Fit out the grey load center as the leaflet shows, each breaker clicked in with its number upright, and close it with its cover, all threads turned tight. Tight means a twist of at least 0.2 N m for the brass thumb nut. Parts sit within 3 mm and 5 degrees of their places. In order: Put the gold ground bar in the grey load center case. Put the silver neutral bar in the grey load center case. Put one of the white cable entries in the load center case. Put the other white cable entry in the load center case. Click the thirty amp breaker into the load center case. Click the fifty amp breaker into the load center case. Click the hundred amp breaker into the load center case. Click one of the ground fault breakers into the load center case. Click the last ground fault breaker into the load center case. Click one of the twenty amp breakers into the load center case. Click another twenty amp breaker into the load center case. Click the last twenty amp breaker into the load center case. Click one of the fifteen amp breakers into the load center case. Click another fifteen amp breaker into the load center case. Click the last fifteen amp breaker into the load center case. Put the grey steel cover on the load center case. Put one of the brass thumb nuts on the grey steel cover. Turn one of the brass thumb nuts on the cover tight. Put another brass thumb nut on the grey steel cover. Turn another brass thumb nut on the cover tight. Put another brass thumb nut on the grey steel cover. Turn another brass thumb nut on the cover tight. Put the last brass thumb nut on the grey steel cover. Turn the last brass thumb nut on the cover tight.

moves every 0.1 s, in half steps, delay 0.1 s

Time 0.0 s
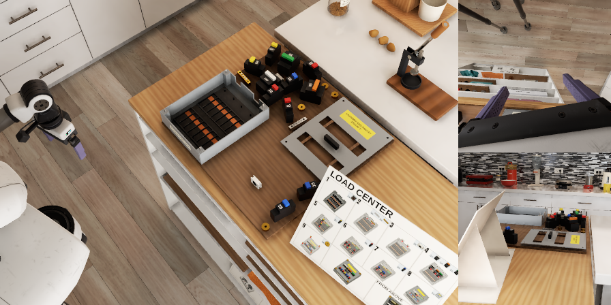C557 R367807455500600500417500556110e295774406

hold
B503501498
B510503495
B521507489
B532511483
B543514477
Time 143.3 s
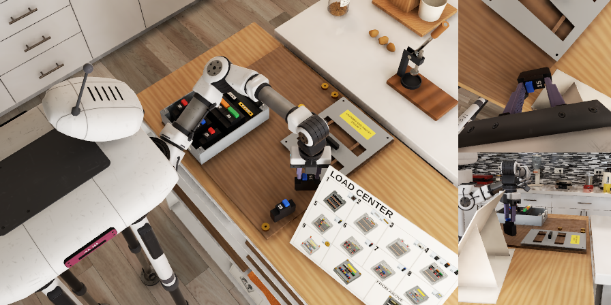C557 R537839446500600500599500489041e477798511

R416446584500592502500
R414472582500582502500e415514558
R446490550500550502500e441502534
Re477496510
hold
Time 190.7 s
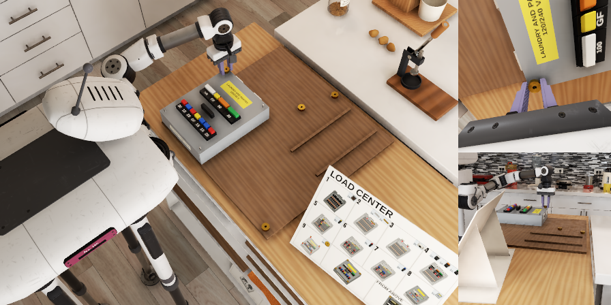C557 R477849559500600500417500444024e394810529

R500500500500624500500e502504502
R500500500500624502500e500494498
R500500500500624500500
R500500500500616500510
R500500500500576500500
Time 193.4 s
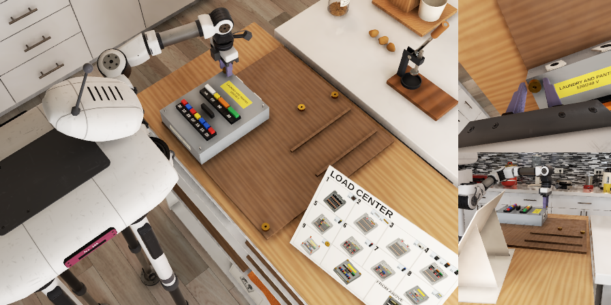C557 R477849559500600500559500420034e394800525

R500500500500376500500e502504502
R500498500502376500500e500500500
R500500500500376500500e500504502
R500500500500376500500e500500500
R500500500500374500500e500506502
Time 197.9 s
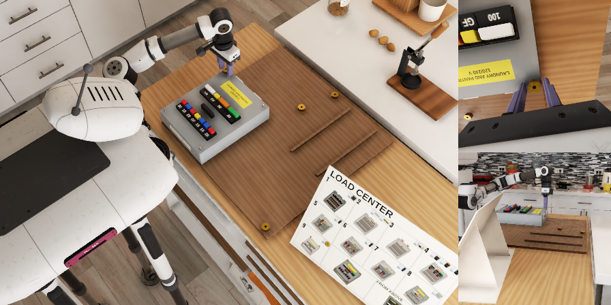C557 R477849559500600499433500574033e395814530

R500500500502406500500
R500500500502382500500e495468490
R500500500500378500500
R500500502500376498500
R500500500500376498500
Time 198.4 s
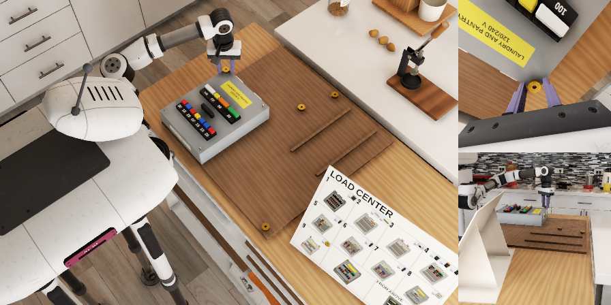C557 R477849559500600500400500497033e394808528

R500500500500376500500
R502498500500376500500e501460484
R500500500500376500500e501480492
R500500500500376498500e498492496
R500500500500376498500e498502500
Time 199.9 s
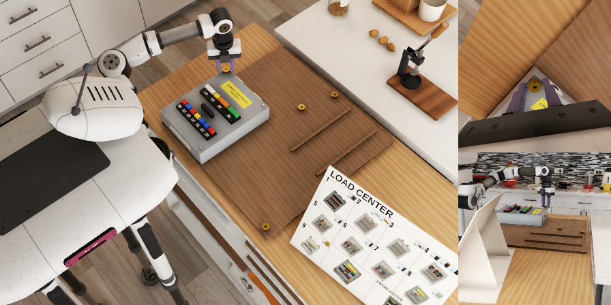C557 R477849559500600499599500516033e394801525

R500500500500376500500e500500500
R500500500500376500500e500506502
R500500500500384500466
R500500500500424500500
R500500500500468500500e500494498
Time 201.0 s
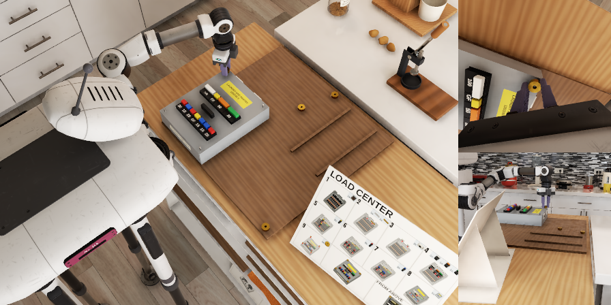C557 R477849559500600499530501595023e394799525

R500500500502598500500
R500500500500622500500
R500500500500624500500
R500500500500624500500e503538514
R500500500500624500500
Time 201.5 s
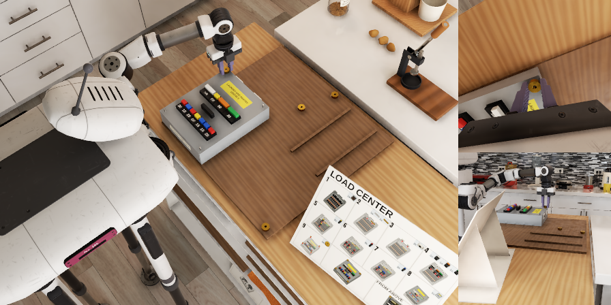C557 R477849559500600500592500539023e394805527

R500500500500624500500e503520508
R500500500500624500500e500498500
R500500500500624502500
R500498500500624502500e502500500
R500498500500624500500e500500500
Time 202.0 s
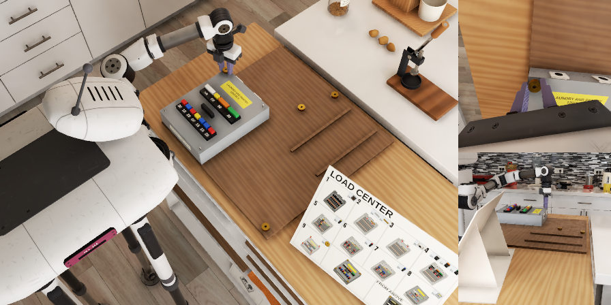C557 R477849559500600500577500436023e394809529

R500498500500624500500
R500498500500624500500e502496500
R500498500500624500500e500492498
R500498500500624500500
R500498500500626500500e500494498
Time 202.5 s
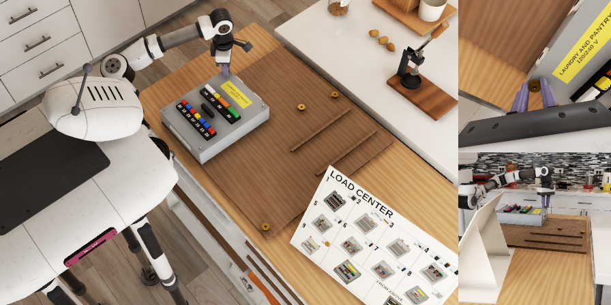C557 R477849559500600500479500402023e394809528

R500498500500626500500
R500498500500624502500e502500500
R500498500500624502500e502492498
R500498500500624500500
R500498500500624500500e500500500
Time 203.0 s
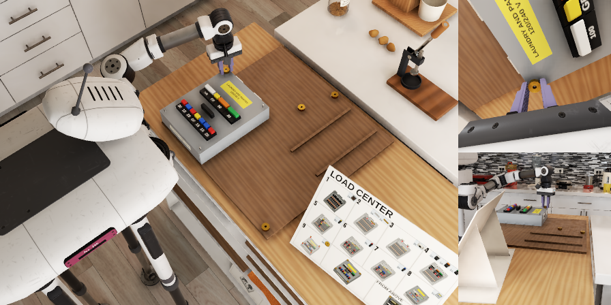C557 R477850558500600500404500474023e394809528

R500498500500624502500e500494498
R500498500500624502500
R500498500500616500510
R500498500500576500500
R500498500500532500500
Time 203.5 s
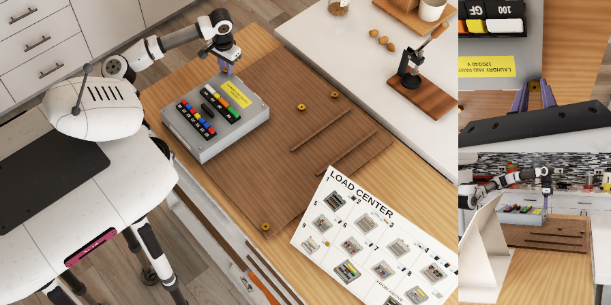C557 R477850559500600500429501570023e394811529

hold
R500500500500492500500
R500502500500452500500
R500500500500408500500
R500500500500382500500e495466488
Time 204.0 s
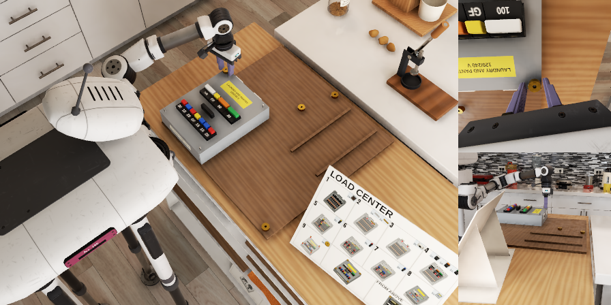C557 R477849559500600500419500559033e394812529

R500500500500378500500
R500500500500378500500
R500500500500378500500
R500500500500378500500
R500498500500378500500e499482492
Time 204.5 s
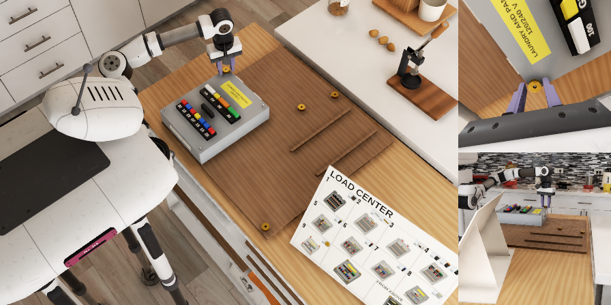C557 R477849559500600500410500457033e394803526

R500498500500378500500e498492496
R500500500500378500500e498496498
R500500500500380500500e498502500
R500500500502380500500
R500500500502378500500e498506502
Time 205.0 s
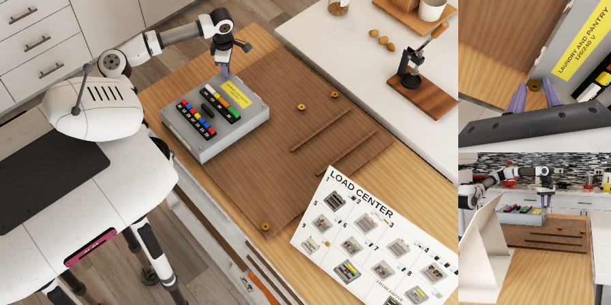C557 R477849559500600499494499400033e394800525

R500500500500378500500
R500502500500378498500e498502500
R500500500502378500500e498498498
R500500498500378500500e498506502
R500500500500378500500e500504502
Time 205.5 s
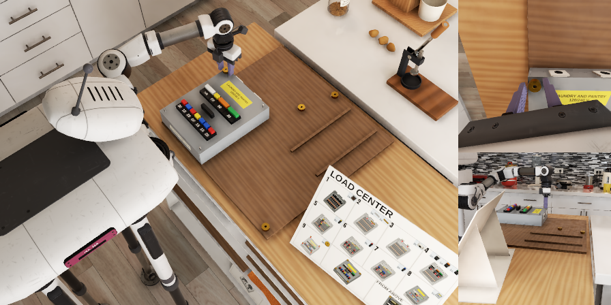C557 R477849558500600500585500447033e394800525

R500500502500378500500e502498500
R500500500502378500500e500504502
R500498500502378500500
R500500500500386500466e498508502
R500500500500426500500e500516506
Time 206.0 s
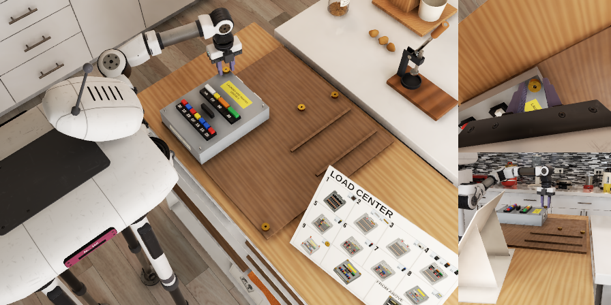C557 R477849559500600500587500549033e394800525

R500502500500470500500
R500500500
R500500500500500500500
hold
R500500500500508500500
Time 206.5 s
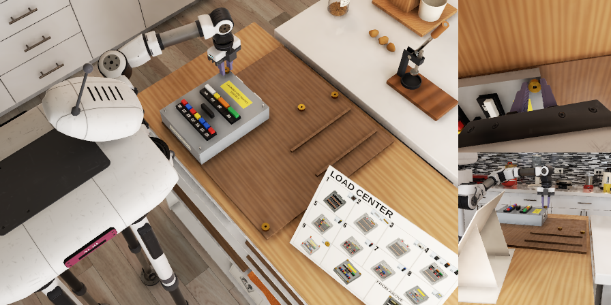C557 R477849559500600500574501567023e394802526

R500500500500548500500
R500500500500592500500
R500500500498618500500
R500500500498622500500
R500500500500622500500
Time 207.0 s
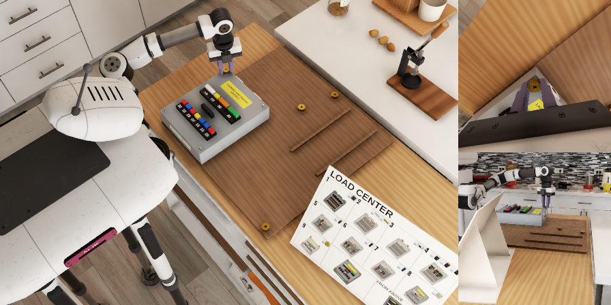C557 R477849559500600499600500510023e394806527

R500500500500622500500e500508502
R500500500500622500500
R500500500500622500500e498508502
R498498500500624500500e498494498
R498498500500624500500
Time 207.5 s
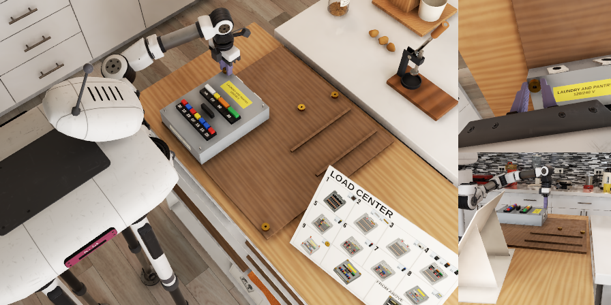C557 R477849559500600500556500417023e394810529

R498498500500622500500e502506502
R498498500500622502500e500494498
R498498500500622502500
R498498500500622502500e502502502
R498498502500622500500e498494498
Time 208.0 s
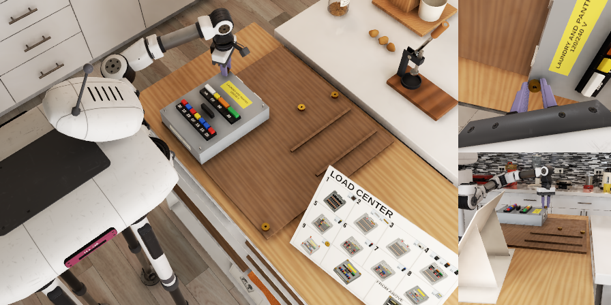C557 R477849558500600500454500411023e394810529

R498498502500622500500
R500498502500622502500e502498500
R500498502500624502500e502492498
R500498502500624500500
R500498502500622500500e502498500
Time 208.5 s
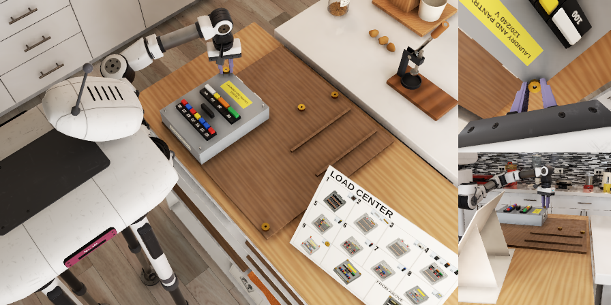C557 R477850558500600500400500499023e394809528

R500498502500622500500e500494498
R500498502500616500500
R500498502500576500500
R500498500500532500500
hold
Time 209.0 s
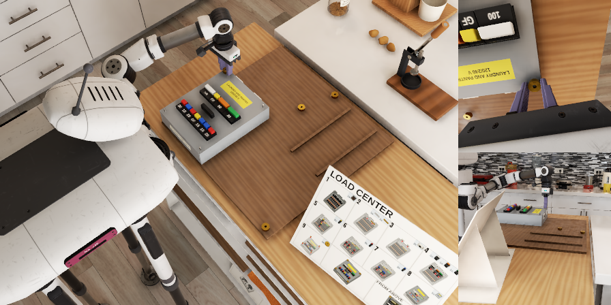C557 R477849559500600499434501575024e394811529

hold
R500498500500500500512
hold
hold
hold
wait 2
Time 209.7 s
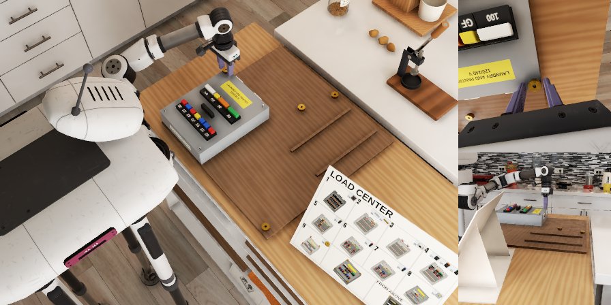C557 R477849559500600500435501576036e394811529

R500502500
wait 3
R500486500
R504472498500498500500
R527466494500488500500
R555472488500472500500
R586482482500452500500
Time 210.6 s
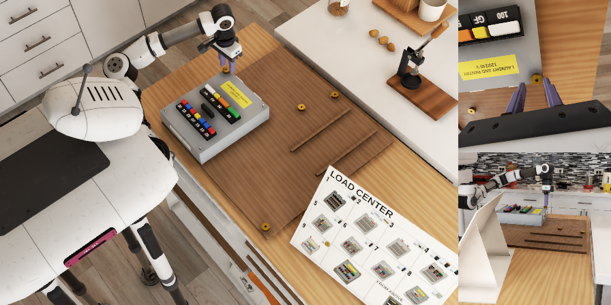C557 R480844558500600499431501572036e396809529

R604492478502436500503
R614498474500424500500
R616500475500416500500
R616500475500412500500
R616500475502412498500
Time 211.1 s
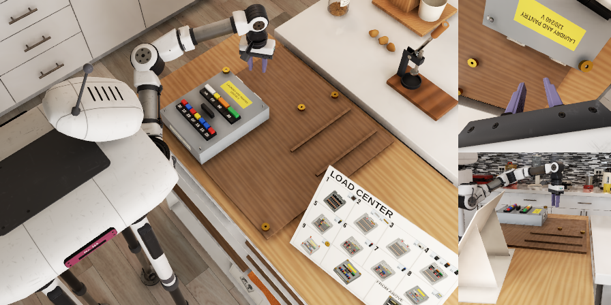C557 R507843552499600499402499518036e419802531

R616498475502412498500
R614500474500412498500e608484476
R614500474500412498500
R614500476500412498500
R616500477502412500500
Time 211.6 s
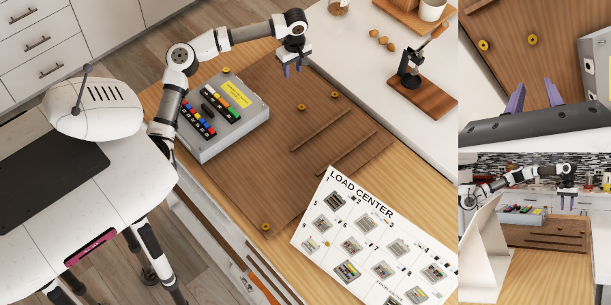C557 R537843546500600499417499444039e447798526

R616502477502412500500
R612508476502412498500
R606518478500414498500
R586536482500420498500
R561552487502428500500
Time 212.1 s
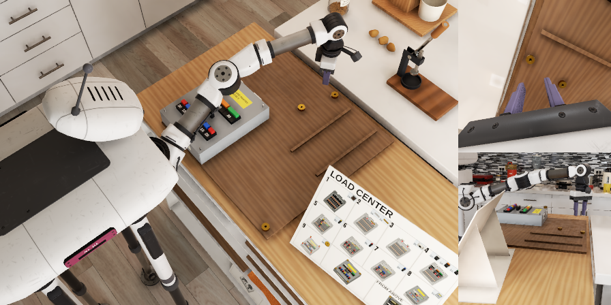C557 R565844540500600499479499402039e479803511

R532552496502442500500
R514542499500456498500
R504524502500476498500
hold
hold
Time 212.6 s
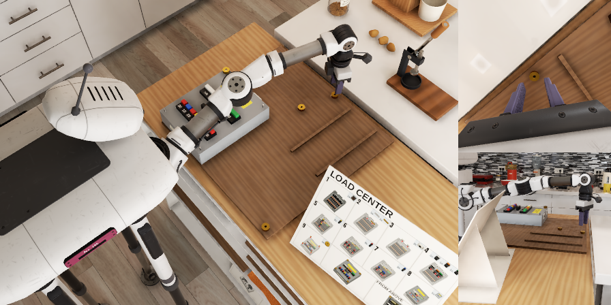C557 R571854539500600499518499402039e488810506

R500500500500500500500
hold
R500512500
R502526500
R502544502
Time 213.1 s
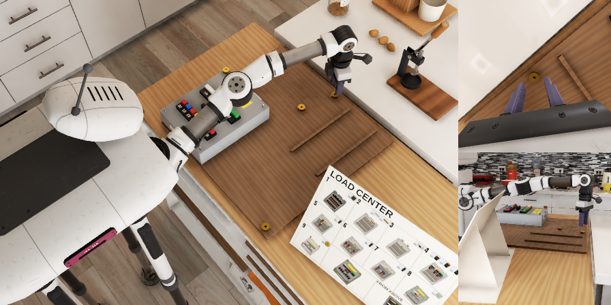C557 R571856539500600500518499402039e488810506

R500552502
R500546502
R500530500
R500514498
hold
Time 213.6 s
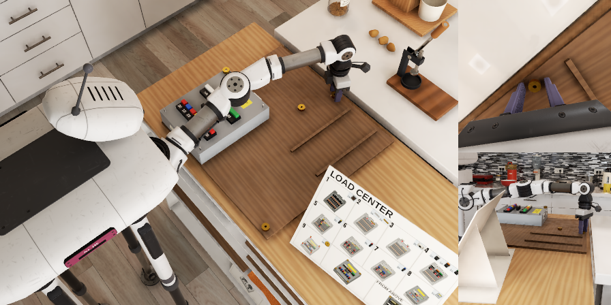C557 R571866539500600499518499402039e487814509

hold
R500500500500500500461
hold
hold
hold
hold
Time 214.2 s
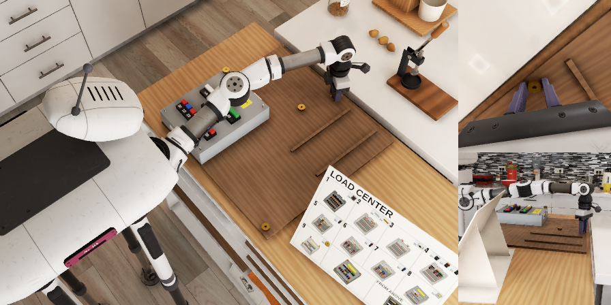C557 R571866539500600499518499402025e486814510

hold
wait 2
R500482500500486500500
R496460500500470500500
R488434497500452500500
R479420492500440500500
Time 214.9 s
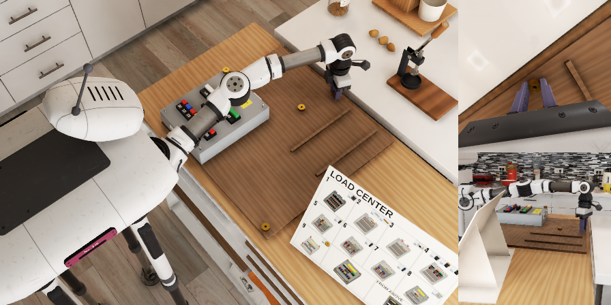C557 R571863539500600499528499404023e486813509

R459414487500426500500
R437416481500418500500
R416432476500414500500
R404450469498414502500e390450548
R396470466498414502500e388482556
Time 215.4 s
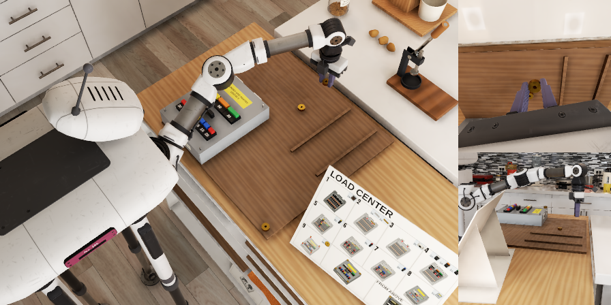C557 R561844536501600500575500434023e472797514

R392484466498414502500e388504556
R388494466498414500500e386506548
R388496464498414500500e391510538
R388500464498414502500e392502524
R392502466498414502500e398510520
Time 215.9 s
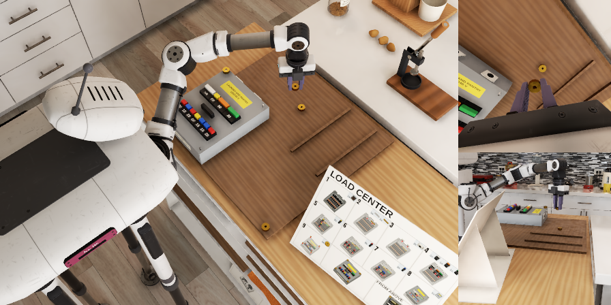C557 R535838527501600500600499504023e442795527

R404506469498420502500e409504511
R422510474498430500500e422496502
R447516482498444500500
R467518489498458500500
R484514497498478502500
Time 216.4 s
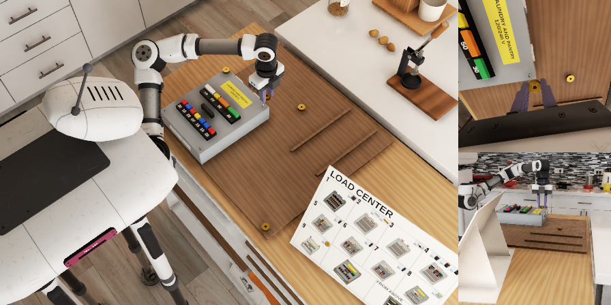C557 R510840519501600500572500569023e421795528

hold
R500500498500500500500
hold
hold
R500502502500502500500
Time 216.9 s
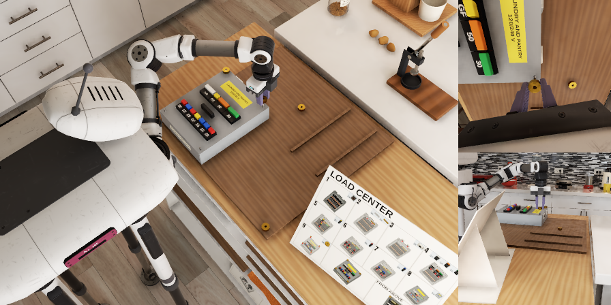C557 R508842518500600500565500576023e419794528

R500508502
R500520500500502500500
R500528500
R500526500
R500520502
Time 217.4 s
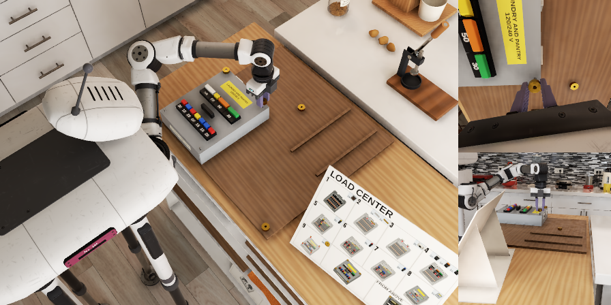C557 R508844519500600499566500575023e418796528

R500516500
R500514500
hold
R500504500
hold
